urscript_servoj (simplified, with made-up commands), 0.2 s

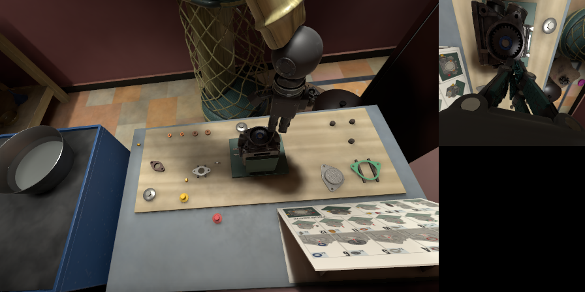R joints 144 37 -8 106 138 36 155, 651 -528 178, 0 0 -100, -51 86 0, 4. Torso joints 743. Camera 785 -843 670, -39 29 -87, 74 67 -10
servoj([2.5054, 0.6376, -0.1369, 1.8565, 2.4069, 0.6274, 2.7113])
rq_move(246)
set_torso([0.743])

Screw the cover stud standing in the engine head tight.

servoj([2.5044, 0.6500, -0.1283, 1.8562, 2.3867, 0.6338, 2.6693])
rq_move(212)
